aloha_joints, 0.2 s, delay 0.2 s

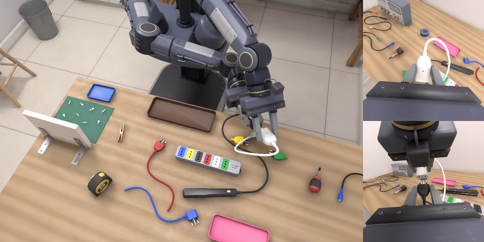R joints -37 96 63 55 14 -53 92, 503 448 137, 79 60 -9, 61 -80 2, 33. L joints -35 45 -91 90 55 32 150, 560 495 175, 56 43 -71, 62 -79 0, 37. Torso joints 398. Camera 990 441 891, -46 -23 -86, -38 93 -5
[-0.611, 0.785, -1.582, 1.570, 0.958, 0.558, 2.622, 0.34, -0.652, 1.670, 1.095, 0.954, 0.246, -0.930, 1.607, 0.30, 0.398]

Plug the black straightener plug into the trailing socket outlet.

[-0.611, 0.784, -1.581, 1.570, 0.959, 0.558, 2.621, 0.25, -0.694, 1.667, 1.087, 0.895, 0.299, -0.937, 1.533, 0.22, 0.398]
